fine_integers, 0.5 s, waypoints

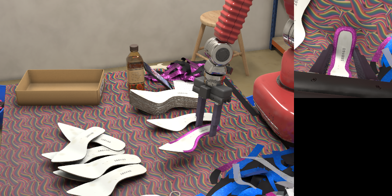R 409 100 66, 16 9 -98, -48 88 0, 53. Camera 856 1417 966, -16 -86 -49, -98 21 -3
40922,10022,6622,-7366,28699,717,5276

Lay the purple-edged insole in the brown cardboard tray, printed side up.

48890,56,14559,-4846,29125,494,4823
